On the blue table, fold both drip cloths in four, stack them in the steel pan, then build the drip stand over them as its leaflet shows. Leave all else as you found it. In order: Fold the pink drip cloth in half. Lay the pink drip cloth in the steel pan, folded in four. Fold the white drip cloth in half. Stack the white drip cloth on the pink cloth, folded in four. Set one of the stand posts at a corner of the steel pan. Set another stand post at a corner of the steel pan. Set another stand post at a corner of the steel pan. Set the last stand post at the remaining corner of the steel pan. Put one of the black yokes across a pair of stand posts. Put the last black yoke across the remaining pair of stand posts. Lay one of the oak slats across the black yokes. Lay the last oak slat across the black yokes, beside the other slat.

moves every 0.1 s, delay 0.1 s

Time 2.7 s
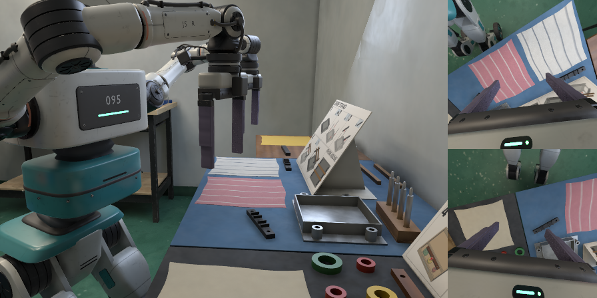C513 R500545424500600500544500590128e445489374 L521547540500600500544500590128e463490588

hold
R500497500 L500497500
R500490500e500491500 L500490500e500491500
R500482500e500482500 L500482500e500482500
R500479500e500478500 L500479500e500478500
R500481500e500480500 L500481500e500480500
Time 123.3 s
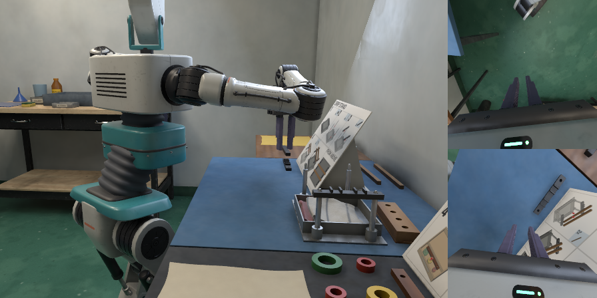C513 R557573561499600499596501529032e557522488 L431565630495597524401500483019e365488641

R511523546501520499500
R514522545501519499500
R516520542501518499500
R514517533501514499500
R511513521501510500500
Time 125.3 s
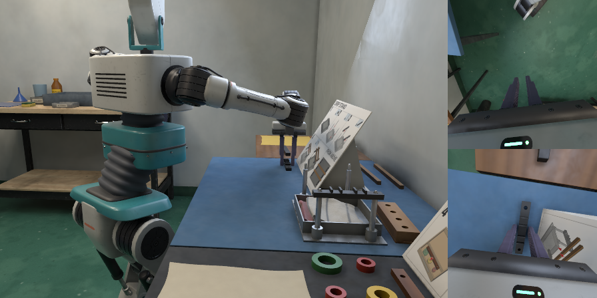C513 R565594586500600500600500490032e553530512 L431565630495597524402500483019e365488641

hold
hold
hold
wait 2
R499489499500501500500
R498477496500504500500
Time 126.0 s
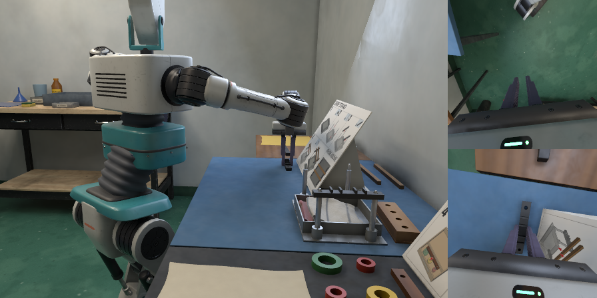C513 R565594586500600500600500490021e553530512 L431565630495597524402500483019e365488641

R493470484500510500500
R486469470500515500500
R484470461500518500500
R485473457499519501500
R488476455499519501500e505484459
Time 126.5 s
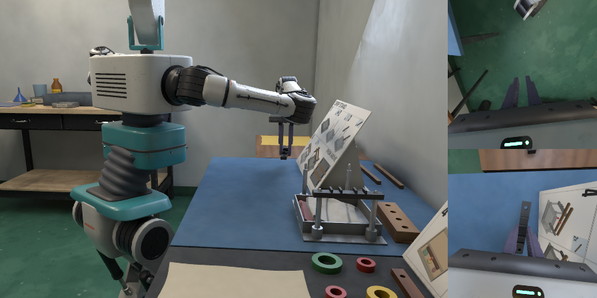C513 R560577573501600501594499466021e557525497 L431565630495597524402500483019e365488641

R489476454499518501500e503480457
R491475454499518502500e499486458
R494476453499519501500
R497477453499519501500
R498476453499519501500
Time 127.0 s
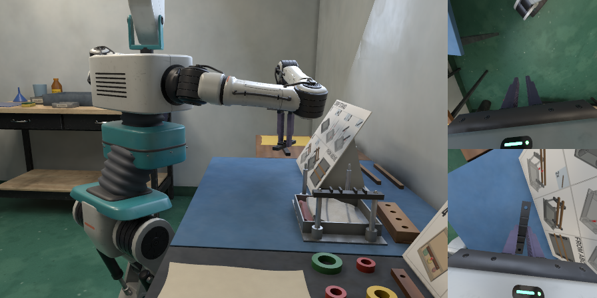C513 R555564547501600500577500436021e556517473 L431565630495597524402500483019e365487641

R500476452499519501500
R503477452499519501500
R506478452500519501500
R508480452500518500500
R511482452499518500500
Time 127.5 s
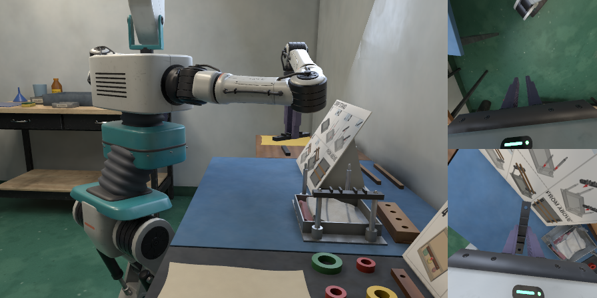C513 R557551521500600501549501413021e546510449 L431565630495597524402500483019e365487641

R514485452499519500500
R517490452499519500500
R519495452499518500500
R521505454499518500500e474495476
R522515459500518500500
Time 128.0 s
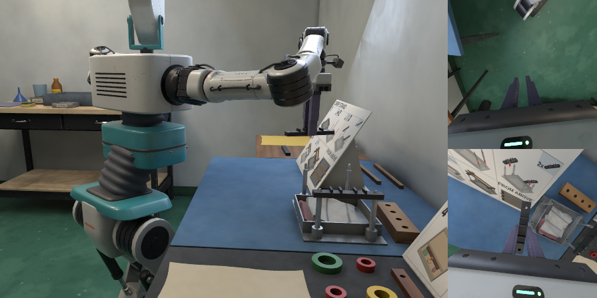C513 R566546495500600500515500401021e531505432 L431565630496597524402500483019e365488641

R518525470500517500500
R512531482499514499500
R506528492499508499500
R502520498
R500511500
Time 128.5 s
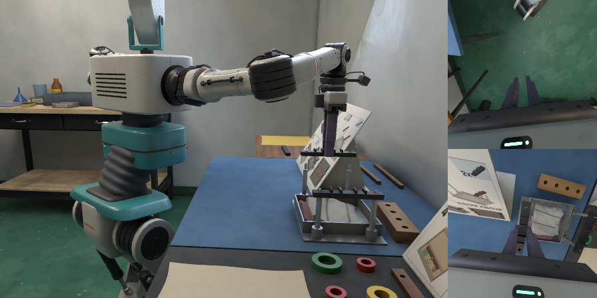C513 R573560483500600500491500400021e525503427 L431565630495597524402500483019e365488641

R500503501
hold
hold
R500502501
R501505501
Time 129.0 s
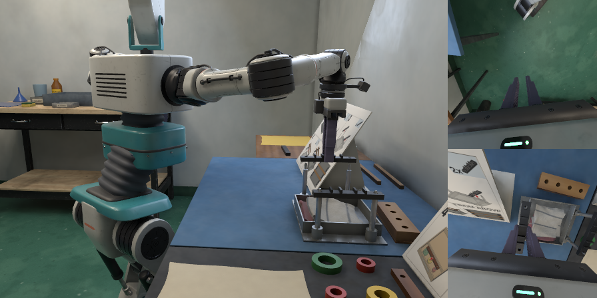C513 R573562483500600500491500400021e524503427 L431565630495597524402500483019e365488641

R501508501
R500510501
R499511500
R500511500
R500507500
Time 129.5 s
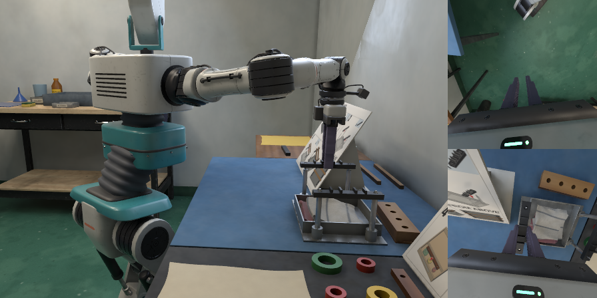C513 R573567484500600500491500400021e524503427 L431565630495597524402500483019e365488641

hold
hold
R500500500500501500514
hold
R500500500500500500500
hold
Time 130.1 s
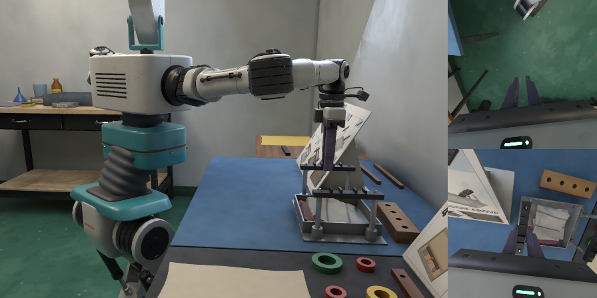C513 R574568484500600500491500400027e524503427 L431565630495597524402500483019e365488641

hold
hold
R500498500
R500489500
R502479499501499499500
R512475494503494496500e495504496
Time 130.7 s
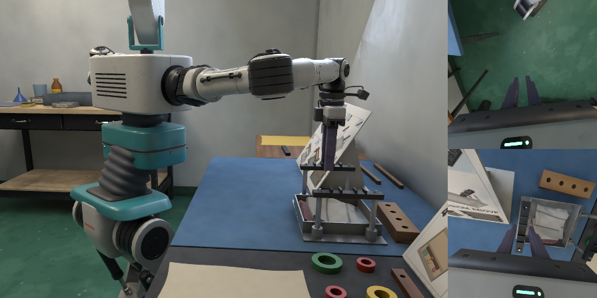C513 R574564484500600500491500400035e524503427 L431565630495597524402500483019e365488641

R523477487505488493500
R532485483506486491500
R537492483507485490500
R540499484507485490500
R542503486507485490500
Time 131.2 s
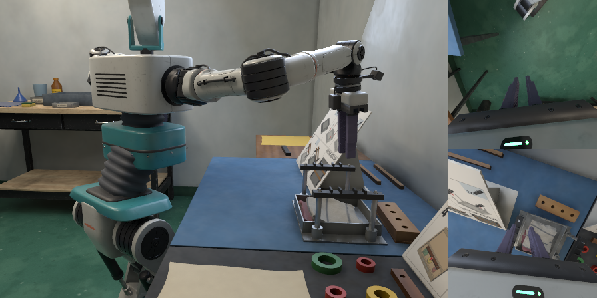C513 R589556476513598513515511402035e520504425 L431565630495597524402500483019e365488641

R542507490506485490500
R542509495506485490497
R541513500507485489500
R540516505507485489500
R538518512507485490500
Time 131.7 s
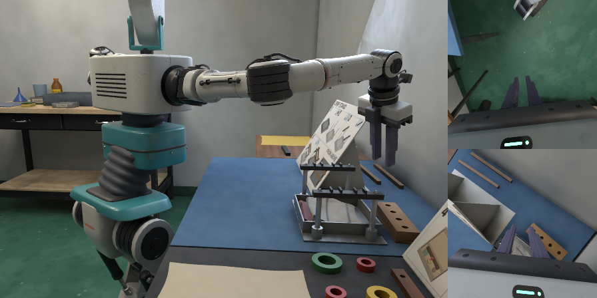C513 R612561473524592531545518412035e526506428 L431565630496597524402500483019e365488641

R535519519506485490500
R530520525506485489500
R525520530507485489500
R520519535507485490500
R516518538507485490500
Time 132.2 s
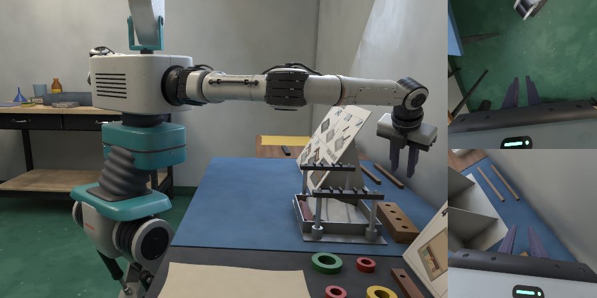C513 R629571486529581550571517432032e537510438 L431565630496597524402500483019e365488641

R512516540507485490500
R508515540507485490500
R504514542506485490500
R501512543506485490500
R499511542507485490500
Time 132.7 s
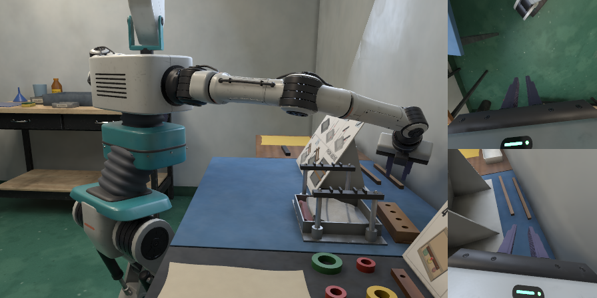C513 R633580508525569568590510457032e546515449 L431565630495597524402500483019e365488641

R497510540507486491500
R496509532505489493500
R497508521504492494500
R499504510e504502508
hold
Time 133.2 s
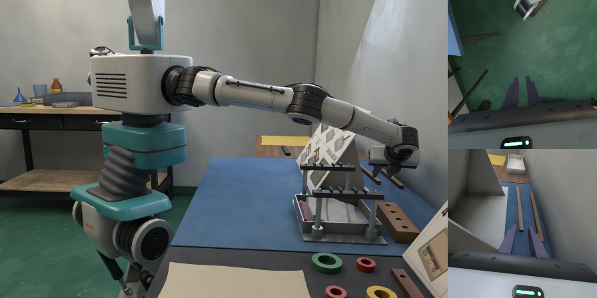C513 R632585525518558579598500478032e550520458 L431565630495597524402500483019e365488641

R500499500
hold
hold
hold
R501504505501500500500
R502507510503499499500
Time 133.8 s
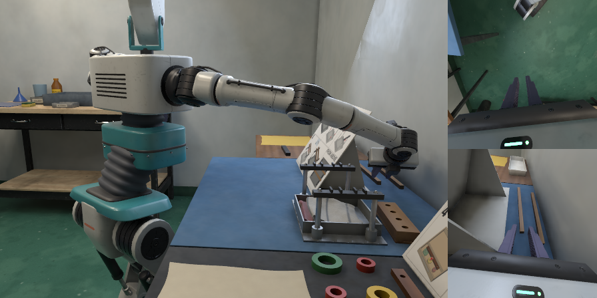C513 R632585526518558580597500478032e551520459 L431565630495597524402500483019e365488641

R502510512503499499500
R502511510502500499500
R502511507502500500500
R501510504
R500506502
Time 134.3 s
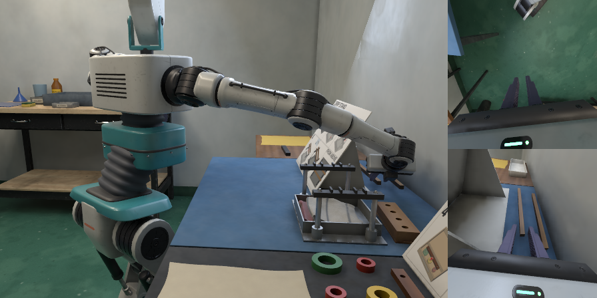C513 R633591531518554582598500479032e552525465 L431565630495597524402500483019e365488641

hold
hold
R501500499500500500494
hold
hold
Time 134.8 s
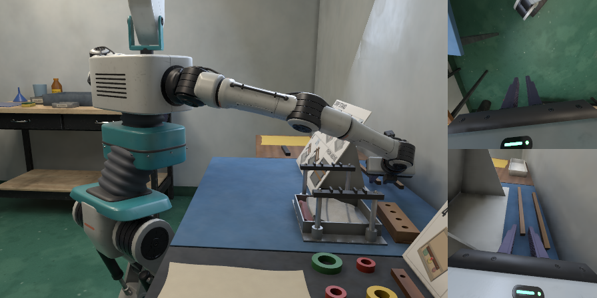C513 R633591531518554582598500479032e552526465 L431565630495597524402500483019e365488641

hold
R499500500500500500494
hold
R500500500500500500494
hold
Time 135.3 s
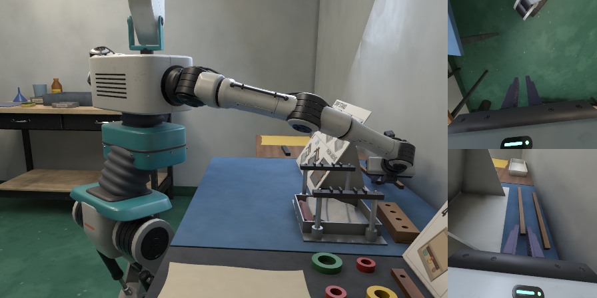C513 R633591531518554582598500479015e552526465 L431565630495597524402500483019e365488641

R500501500500500500495
hold
hold
R501500500499500500495
hold
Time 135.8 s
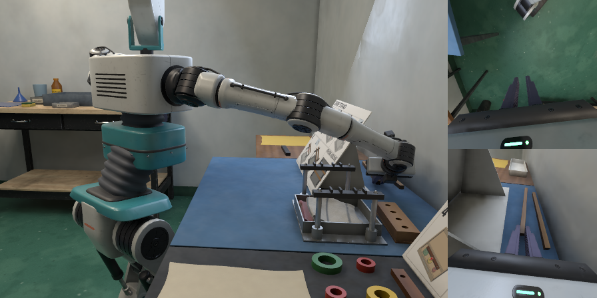C513 R633591531518554582598500479013e552525465 L431565630495597524402500483019e365488641

hold
hold
R499492496
R498483490
R495478478500500499500
R493480470501501499500
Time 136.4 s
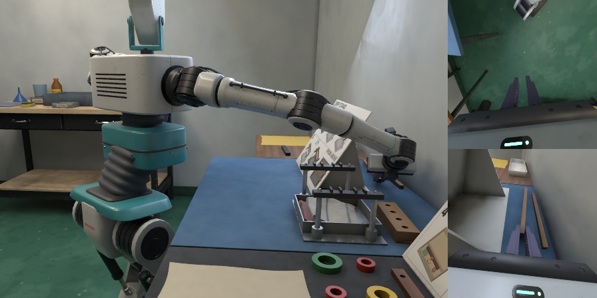C513 R632587528518555582598500479013e551521459 L431565630495597524402500483019e365488641

R496488478
R498496493
hold
hold
R497491482500500499500
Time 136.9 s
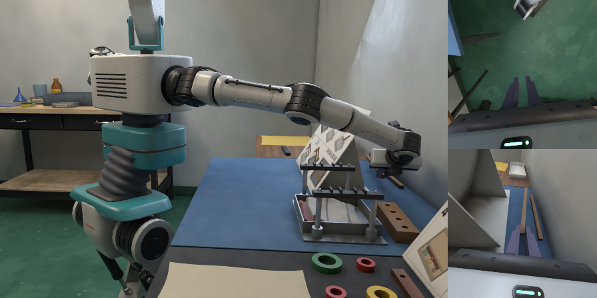C513 R631583520519554582597499478013e548519454 L431565630495597524402500483019e365488641

R493482463500501498500
R491478454500501498500
R490479456500501499500
R489480457499501499500
R488480457499501498500
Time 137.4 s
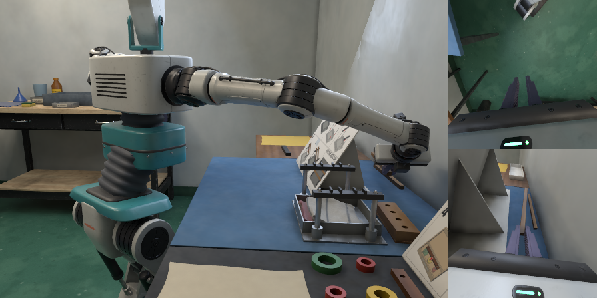C513 R627573500522554581597496476013e539512440 L431565630495597524402500483019e365488641

R486481458500502498500
R484481459500502498500
R482482458499502497500e474489478
R480482459499502496500
R478483460499502496500
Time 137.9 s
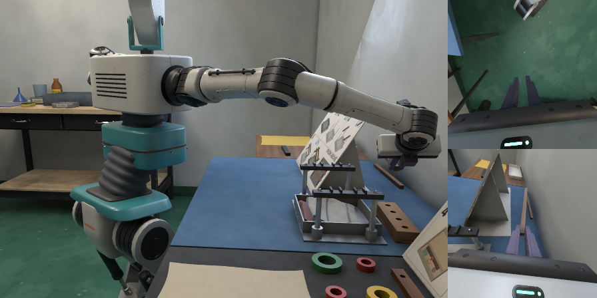C513 R618562477528554579596491472013e525504428 L431565630495597524402500483019e365488641

R477483461499502496500
R476484462499503496500
R475485461499503496500
R474487461499502497500
R473489462499501497500
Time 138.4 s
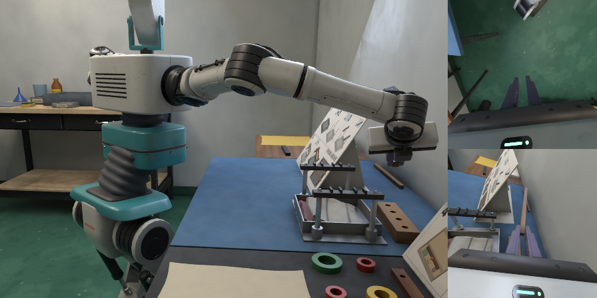C513 R605554454537553576593482467013e508498419 L431565630495597524402500483019e365488641

R471491463499501497500
R469493463499501497500
R468495464499500497500
R467498465499500497500
R465499467499499497500
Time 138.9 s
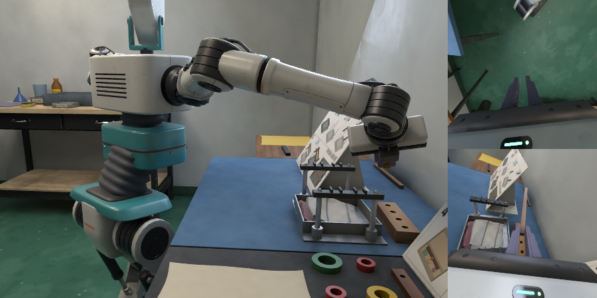C513 R588550434541552574591476466013e493498415 L431565630495597524402500483019e365488641

R463500472499496498500
R462502484499491498500
R462505497499486499500
R466508505500485500500
R472510508500486501500
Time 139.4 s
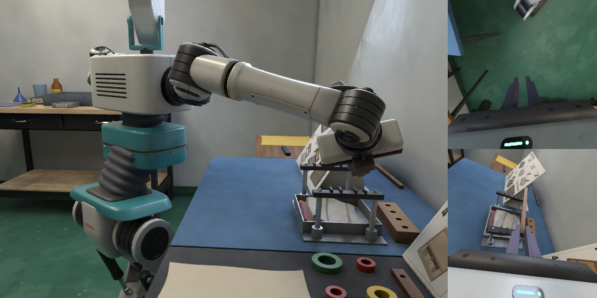C513 R568551424532552579594472481013e487500414 L431565630495597524402500483019e365488641

R483514506500491500500
R493515503500496500500
R499510501
hold
hold
